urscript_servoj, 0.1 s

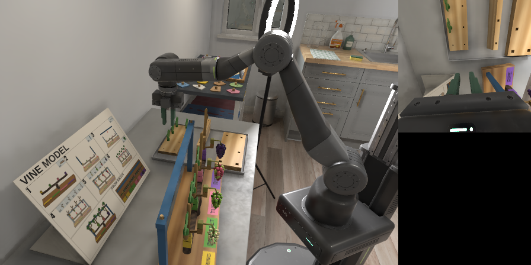R joints 40 46 52 1 82 82, 497 -451 196, 0 1 -100, -84 54 0, 22. Torso joints 408. Base. Camera 742 434 692, -34 -79 -51, -93 37 4
servoj([0.6996, 0.8024, 0.9142, 0.0097, 1.4252, 1.4396])
rq_move(205)
set_torso([0.408])
set_base([0.000, 0.000, 0.0000])

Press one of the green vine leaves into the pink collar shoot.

servoj([0.7845, 0.9115, 0.7955, 0.0011, 1.4348, 1.3647])
set_base([0.000, 0.000, -0.0003])
